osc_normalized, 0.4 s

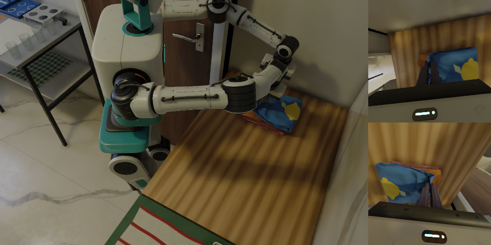R 529 6 115, 1 33 -94, -86 49 16, 6. L 590 100 114, -3 24 -97, 86 -49 -15, 7. Base. Camera 182 -846 1013, 2 64 -77, 100 -4 -1

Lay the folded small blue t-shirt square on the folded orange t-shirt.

[-0.054, 0.039, -0.082, 0.015, 0.014, 0.000, 0.89, -0.053, 0.039, -0.090, 0.023, 0.062, 0.011, 0.88, 0.000, 0.000, 0.000]
